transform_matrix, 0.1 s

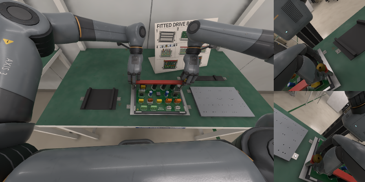R 445 -294 83, 0 1 -100, -98 18 0, 24, tips 17 26 124, 25 68 125, 6 67 125, -13 40 67. L 463 4 85, 0 1 -100, 100 -9 0, 24, tips 17 -27 123, 25 -68 125, 6 -67 124, -13 -40 66. Base. Head -3 56. Camera 122 -3 475, 55 -3 -83, -5 -100 0
right matrix: -0.182 -0.983 0.000 0.445 -0.983 0.182 0.011 -0.294 -0.011 0.002 -1.000 0.083; gripper: 0.024; thumb: 0.017 0.026 0.124; index: 0.025 0.068 0.125; middle: 0.006 0.067 0.125; ring: -0.013 0.040 0.067
left matrix: 0.089 0.996 0.003 0.463 0.996 -0.089 0.009 0.004 0.009 0.002 -1.000 0.085; gripper: 0.024; thumb: 0.017 -0.027 0.123; index: 0.025 -0.068 0.125; middle: 0.006 -0.067 0.124; ring: -0.013 -0.040 0.066
base: 0.000 0.000 0.000
head: -0.048 0.981

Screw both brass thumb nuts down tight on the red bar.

right matrix: 0.155 -0.988 -0.003 0.444 -0.988 -0.155 0.001 -0.294 -0.002 0.002 -1.000 0.083; gripper: 0.021; thumb: 0.016 0.028 0.124; index: 0.025 0.067 0.125; middle: 0.006 0.064 0.125
left matrix: -0.214 0.977 0.000 0.462 0.977 0.214 0.000 0.004 0.000 0.000 -1.000 0.085; gripper: 0.019; thumb: 0.017 -0.030 0.123; index: 0.025 -0.067 0.124; middle: 0.006 -0.064 0.124; ring: -0.013 -0.040 0.067
